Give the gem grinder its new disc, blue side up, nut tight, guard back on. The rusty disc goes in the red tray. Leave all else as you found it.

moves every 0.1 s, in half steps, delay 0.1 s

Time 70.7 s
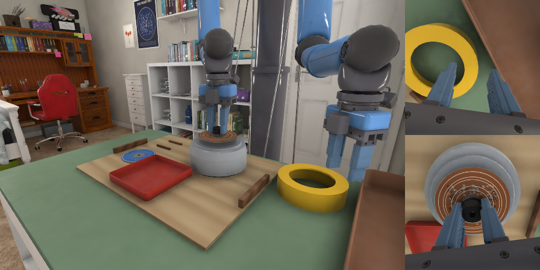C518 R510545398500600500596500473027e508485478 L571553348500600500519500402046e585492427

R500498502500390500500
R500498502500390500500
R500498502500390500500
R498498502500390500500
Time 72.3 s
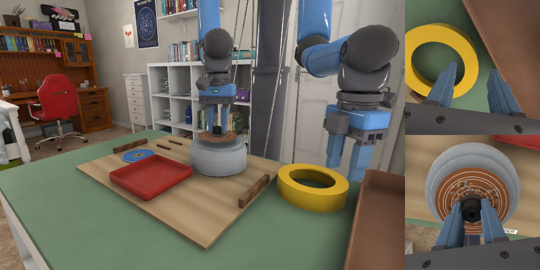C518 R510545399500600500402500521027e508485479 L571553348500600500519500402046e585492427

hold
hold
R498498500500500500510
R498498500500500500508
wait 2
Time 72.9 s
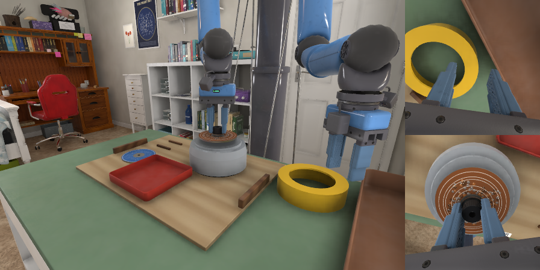C518 R510545398500600500402500520035e508485478 L571553348500600500519500402046e585492427

R500500500
hold
R502500500500526500500
R500500500500570500500
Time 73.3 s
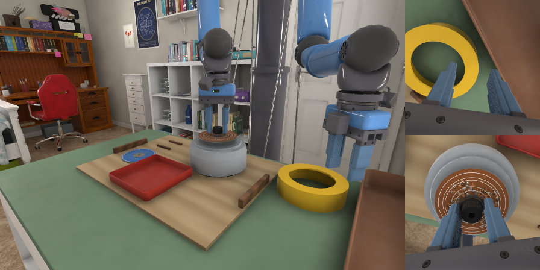C518 R510545398500600500404500528035e508485478 L571553348500600500519500402046e585492427

R500500502500600500500
R500500502500608500500
R500500500500608500500
R500498500500608500500
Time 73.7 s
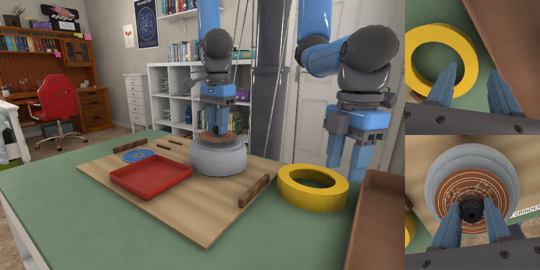C518 R510545398500600500443500582035e508485479 L571553348500600500519500402046e585492427

R500498500500610500500
R500500500500610500500
R500500500500608500500
R502500500500610500500
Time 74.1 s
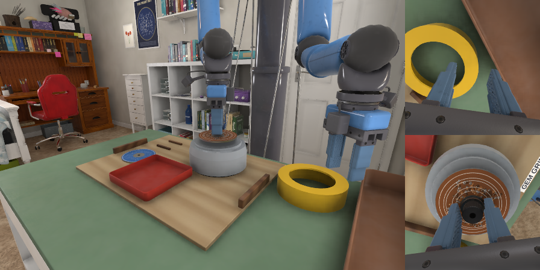C518 R510545398500600500523500597035e508485479 L571553348500600500519500402046e585492427

R502500500500610500500
R500498500500608500500
R500498500500608500500
R500500500500610500500
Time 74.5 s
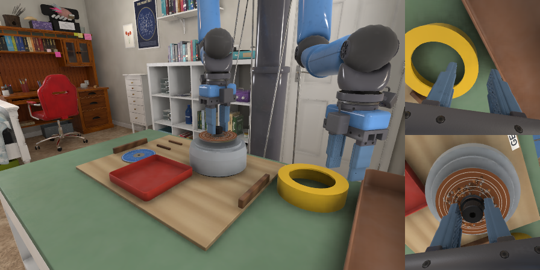C518 R510545398500600500592500539035e508485478 L571553348500600500519500402046e585492427

R500500502500610500500
R500500502500608500500
R500500500500608500500
R500498500500610500500
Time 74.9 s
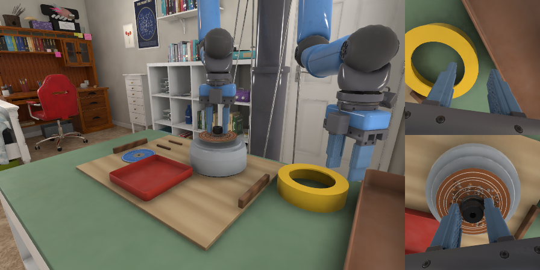C518 R510545398500600500590501457035e508485478 L571553348500600500519500402046e585492427

R500498500498610500500
R500500500498608500500
R500500502500608500500
R500500500500610500500
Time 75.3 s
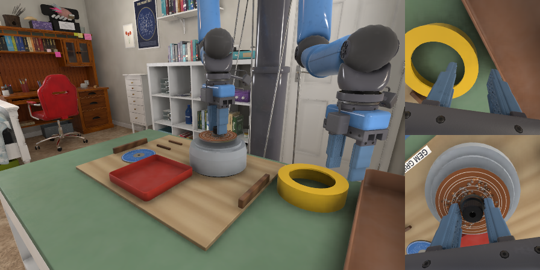C518 R510545398500600500539500408035e508485479 L571553348500600500519500402046e585492427

R500500500500610500500
R500500500500608500500
R500498500498584500500
R500498500498540500500
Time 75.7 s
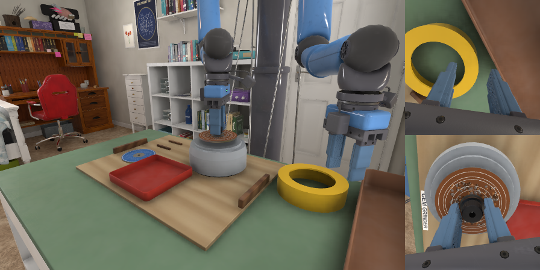C518 R510545398500600500455500411035e508485478 L571553348500600500519500402046e585492427

R500500502500510500500
hold
R500500500500498500465
hold
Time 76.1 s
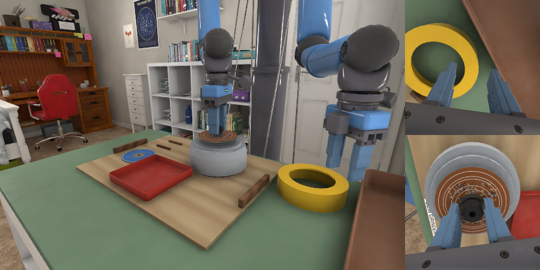C518 R510545398500600500451500413035e508485479 L571553348500600500519500402046e585492427

R500498500500500500500
hold
hold
hold
R500498500500476500500
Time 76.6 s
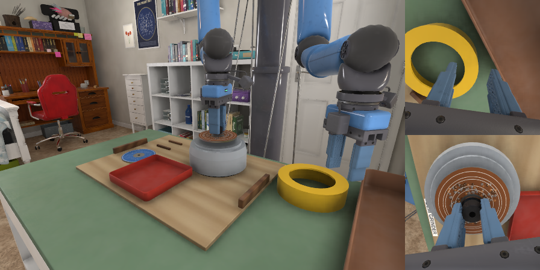C518 R510545398500600500451500413026e508485479 L571553348500600500519500402046e585492427

R500498500500430500500
R500498500500400500500
R500498500500392500500
R500498500500390500500
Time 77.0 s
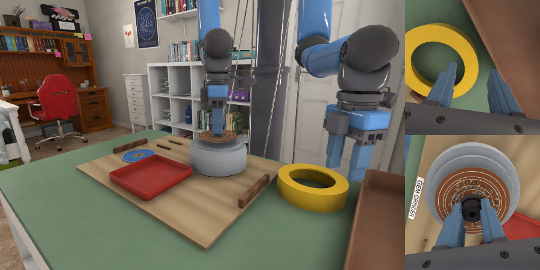C518 R510545398500600500515500401026e508485479 L571553348500600500519500402046e585492427

R502498500500392500500
R500496502500392500500
R500496502500390500500
R500496502502390500500
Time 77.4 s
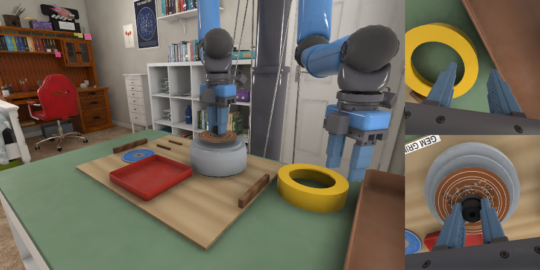C518 R510545398500600500583500445026e508485479 L571553348500600500519500402046e585492427

R500496502500390500500
R500496502500390500500
R500496502500390500500
R500496502500390500500
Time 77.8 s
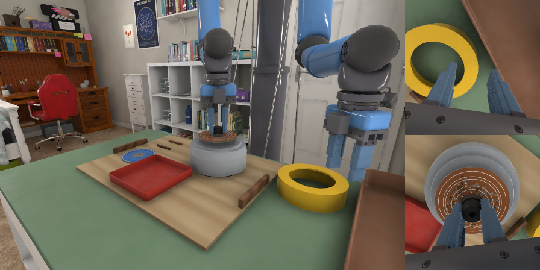C518 R510545398500600500599500515026e508485478 L571553348500600500519500402046e585492427

R500496502500392502500
R498494502500392502500
R498494502500390500500
R498494502500390500500
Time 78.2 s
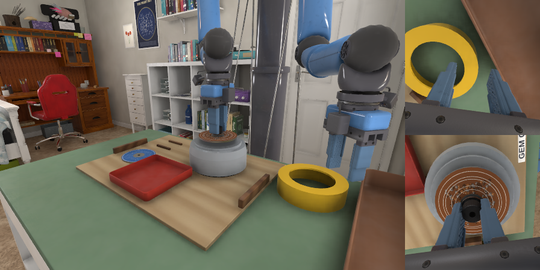C518 R510545398501600500546500589026e508485478 L571553348500600500519500402046e585492427

R498494502500390502500
R498494502500392502500
R498494502500392500500
R498494500500390500500
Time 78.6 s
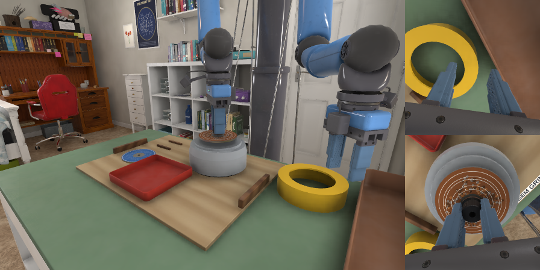C518 R510545398500600500466500594026e508485479 L571553348500600500519500402046e585492427

R498494500500390502500
R498492500500392500500
R498496500500392500500
R498500500500416500500
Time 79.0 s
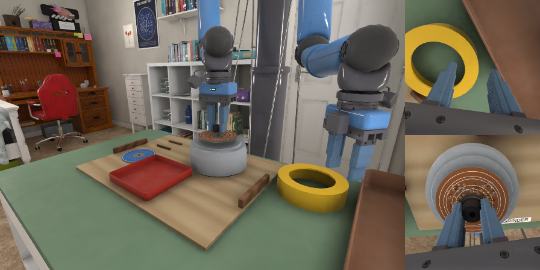C518 R510544398500600500407500537026e508485478 L571553349500600500519500402046e585491427

R500500500500460500500
hold
hold
R500486500
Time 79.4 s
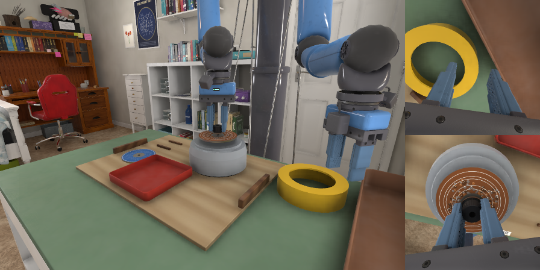C518 R510544398500600500402500520026e508485478 L571553348500600500519500402046e585492427

R495476503498502500500
R479482515500516500500
R459494532500534500500
R438498545500548500500
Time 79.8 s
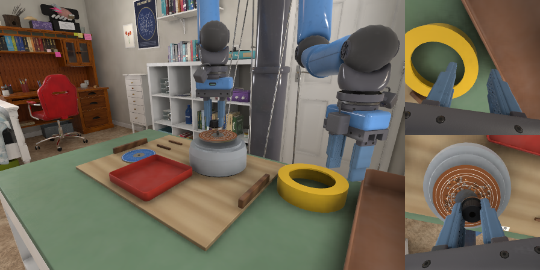C518 R505540402500600500406500533026e506487482 L571553348500600500519500402046e585492427

R427502555500558500500
R425510555500564500500
R429522554502568500500
R440542545502568502500
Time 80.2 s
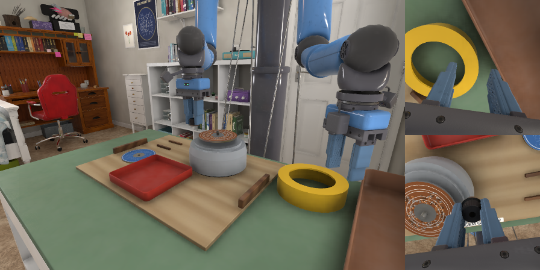C518 R489543413501600500432501573026e503490492 L571553349500600500519500402046e585492427

R452562535502568502500
R468576523500564500500
R481582515500556500500
R491574507500544502500
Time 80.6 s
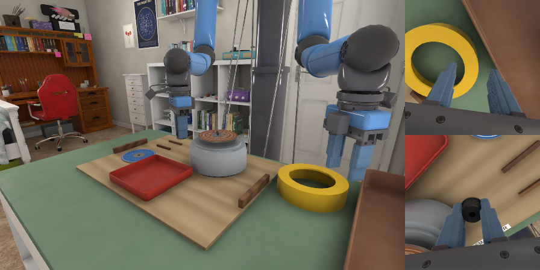C518 R481559419501600501474500597026e501491495 L571553348500600500519500402046e585492427

R498558502498532502500
R500540500498516500500
R500526500500504500518
R500512500
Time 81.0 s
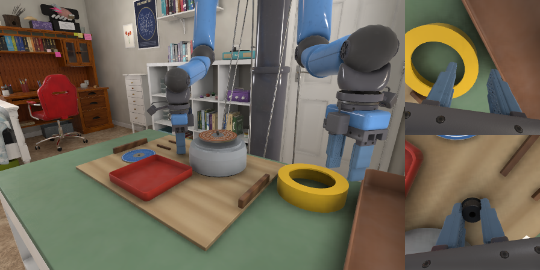C518 R481569419500600500489500599026e501491494 L571553348500600500519500402046e585492427

R502502500500500500500
hold
hold
hold
R500496500 L497496504500500500528
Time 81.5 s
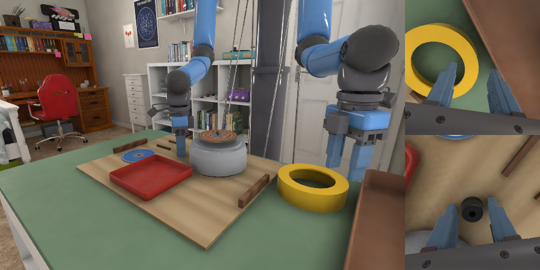C518 R481570419500600500489500599044e501490494 L571553348500600500519500402046e585492427

R500474500 L483486516
R500448502500504500500 L467474529
R500424502500526500500 L451464543
R502410500500550500530 L439462553500502500500
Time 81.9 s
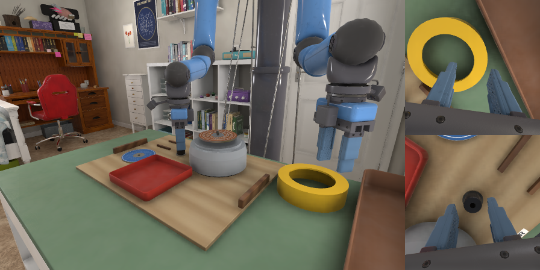C518 R481559419500600500497500600044e501491496 L564548354500600500519500402057e585492431

R513412492500564500500 L434466559500514500500
R527424480502566500500 L432476560500528500500
R550450463502560500500 L430486562502542500500
R566476454500550500500 L428494562502550502500
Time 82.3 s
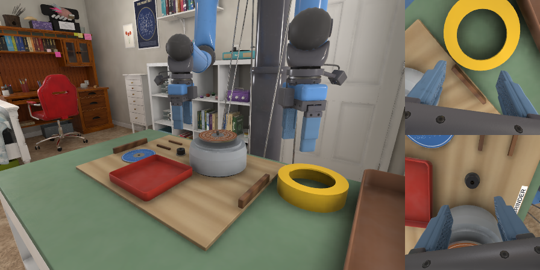C518 R487543415499600500543500590074e502490493 L549542367501600499500499400074e584493438

R563492457500536498500 L428500562502554502500
R548496467500526498500 L428500562500554500500
R525498484500514500500 L427498564500554500500
L430500562502552500500
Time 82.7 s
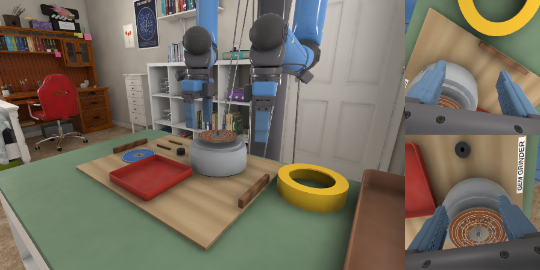C518 R498542408499600500561500579074e505489487 L532542381501600499460500408074e584493441

L441500552502542500500
L458500536500532502500
L477500519500518502500
hold
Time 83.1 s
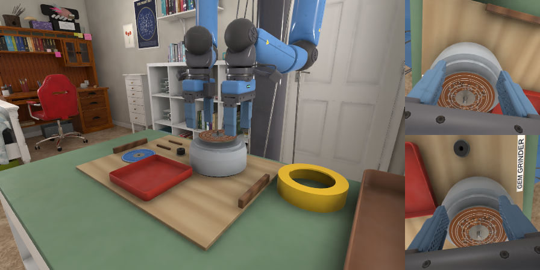C518 R497542408500600500561500579074e505489487 L523542389500600499439500421074e583493441

hold
hold
R502514498 L500514500
R505526497 L498528502502498500500
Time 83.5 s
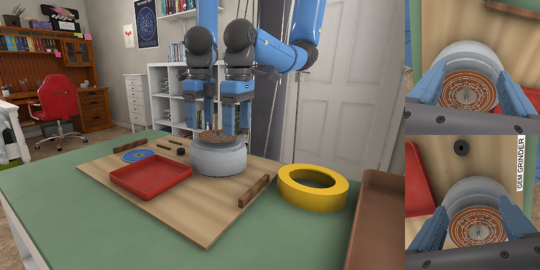C518 R498542408500600500561500579074e505489487 L523542389500600499439500421074e582493441

R505528497 L497530504
R505524497 L498524502
R507514497 L495514503
R507504495 L493504505
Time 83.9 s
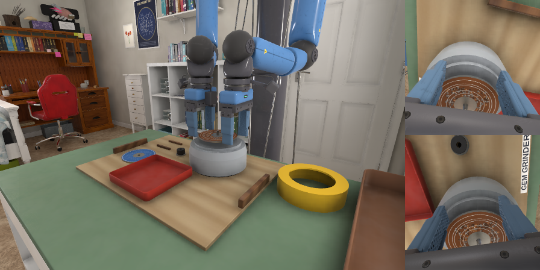C518 R499548407500600500561500579074e505489487 L522548389500600501439500421074e582493441

R507500493 L493500507
R507500495 L493498507
R507500497
R507496497498500498500 L495496503500500502497
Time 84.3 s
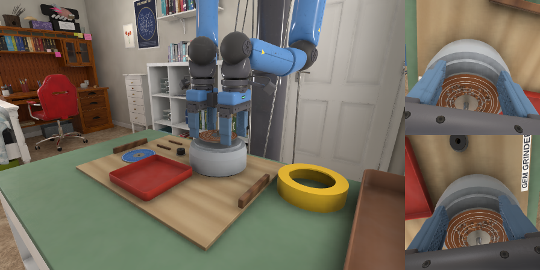C518 R500549406499600501561500579074e505488486 L521548390501600500439500420075e582493441

R507488497 L495488503500500502509
R505476497 L495476503
R505470497 L495472503
R501472494 L490472500
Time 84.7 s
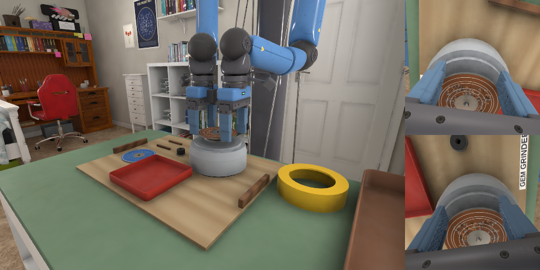C518 R500545407499600500561500579075e505488486 L521545390501600499439500420075e582493441

R478480484 L467480491
R449488474 L439488478502502502500
R425492464498500498500 L414492468
R409490458 L399490462
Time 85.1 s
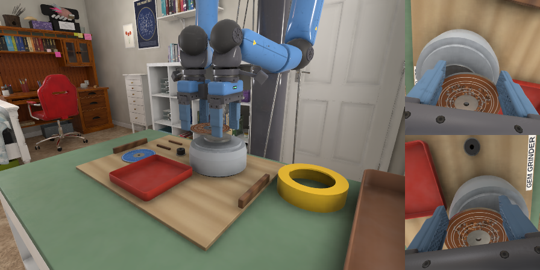C518 R489542402499600501562500579075e502486481 L510542386501600500439500421075e573491434

R406486455498500498500 L395486461
R405484457 L395482461
R407482457498500500500 L396480464
R411482460 L400480464499502504500
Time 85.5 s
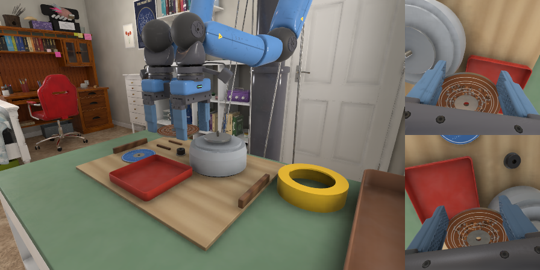C518 R470540394500600501562500578075e495481472 L491540377501600500439501421075e558486425

R425486464 L414484470
R441488473 L433486477
R470492483498500498500 L461490490
hold
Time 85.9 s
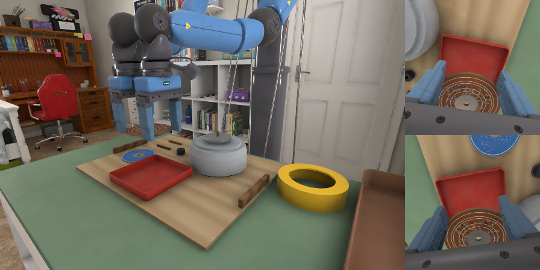C518 R454538387500600501562500578075e484470461 L475537370501600500438501422075e541474415

R506496499498500500500
hold
hold
L495500503
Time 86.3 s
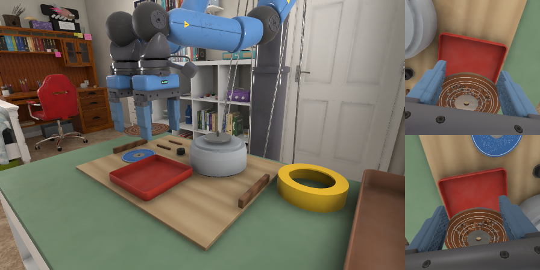C518 R455537387499600500563500578075e484471461 L475537370500600499438500422075e541474415

R503508496e500508498 L493508503e498506498
R505522497e500522498 L493522503e498522498
R505536497e500536500 L495536503e498536500
R507546497e500542500 L497546504502500502500e500540500
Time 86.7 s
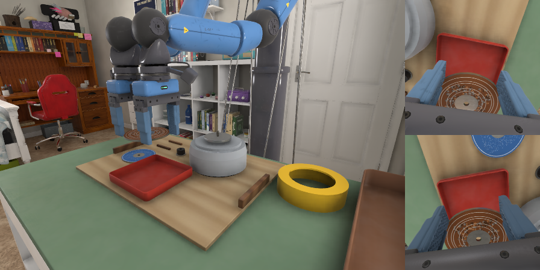C518 R454542387499600500563500578075e484475460 L475542370501600499438500422075e541478415

R507548497e500540498 L497546504e498540500
R505540497e500540500 L495540503e498538500
R505536497e500540500 L495536503e498538500
R505536497e500540500 L495536503e500538500
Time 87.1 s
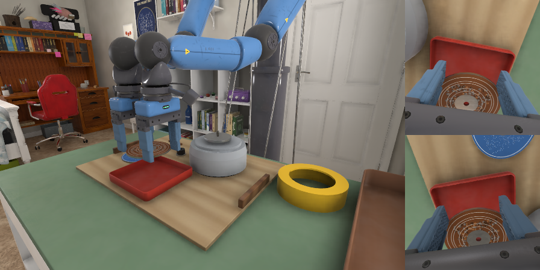C518 R454552387499600500563500578075e484484460 L475552370501600500438500422075e541487415

R506538499e502540500 L495538503e500540500
R507536497e502540500 L495536503e500540500
R507530497e502542500 L497528504e500540500
R505518497e502534502 L495516503e500534500
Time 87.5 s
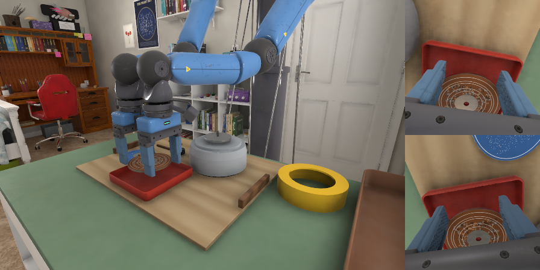C518 R454561387499600500563500578075e484493460 L475561370501600500438500422075e541496415

R504504499
hold
hold
hold
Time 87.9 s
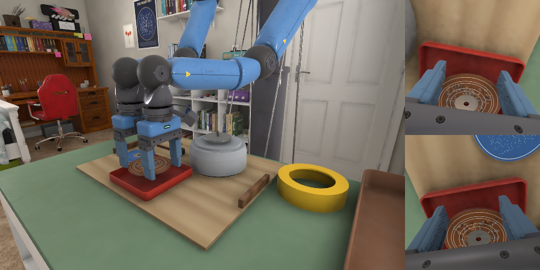C518 R454561387499600500563500578075e484495461 L475561370500600500438500422075e541498415

hold
R506506499 L497504504
R506512499 L497512506
R506524499 L497524506
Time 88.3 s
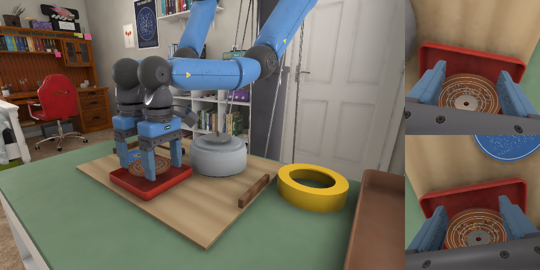C518 R454563387500600500563500578075e484495461 L475563370501600500438500422075e541498415

R506534499 L495532503
R506532499 L495530503
R504522499498500498512 L495520503502502502511
R502510498 L498510502
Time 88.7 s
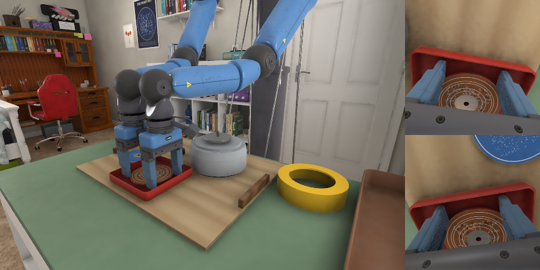C518 R455569387500600501563500578075e484494460 L475569371501600500438500422075e541498415

R502500498498500500500
R500498502 L502498500
R497498504 L505496497
R498486502 L503486496
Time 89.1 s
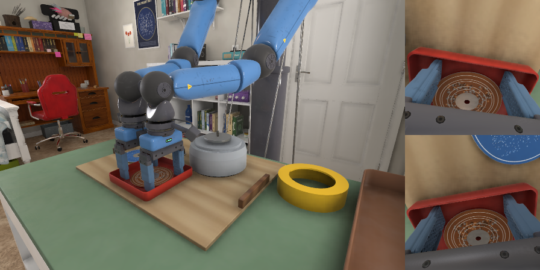C518 R454569387500600500563500578087e484494460 L475569370500600500437500422086e541498414

R500474502 L500472498
R500470502 L502468500
R497472506500500500490 L501472504500500500490
R488476522 L491478521
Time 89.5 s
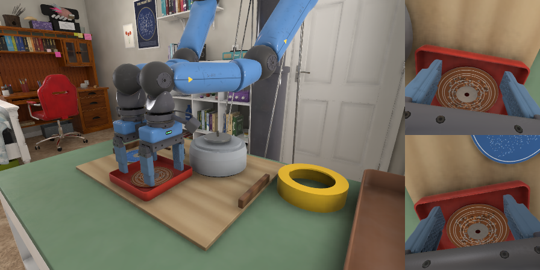C518 R454563388500600499563500578087e484496462 L476563370499600500437500422086e542498415

R477484543 L477484541
R466490564 L468490562
R457494578 L460494575
R455498584 L459496583
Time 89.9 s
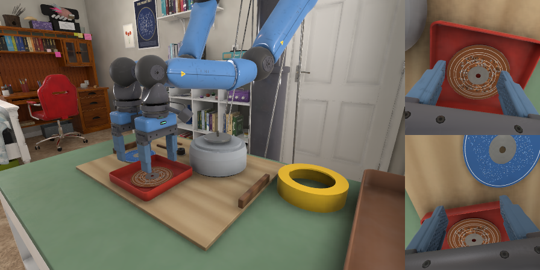C518 R448561398500600499563501578077e484501469 L470561380499600500437500422076e540499418

R455500584 L459498581
R457502582 L459500579500498500500
R459502579 L462500577
R466502565 L468502564
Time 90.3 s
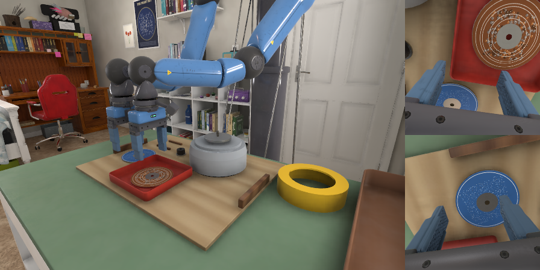C518 R438561417500600499563501578077e483507481 L460561398500600500438500422076e536498425

R472502548 L477502545
R486502526 L488500522
hold
hold
